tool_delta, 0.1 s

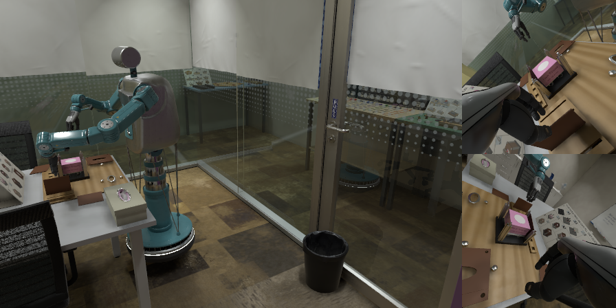R -1002 567 2022, 0 100 0, -27 0 -96, 17, tips 15 24 124, 15 69 125, 6 44 74. L -894 631 1537, 0 100 2, 50 2 -87, 22, tips 15 -29 125, 21 -65 126, 4 -65 125. Base. Camera 1517, -1 34 94, 100 2 0

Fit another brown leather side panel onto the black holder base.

R500500500500500500499t500499500i500500500m500500500 L499502506499500502499t500500500i500500500m500500500
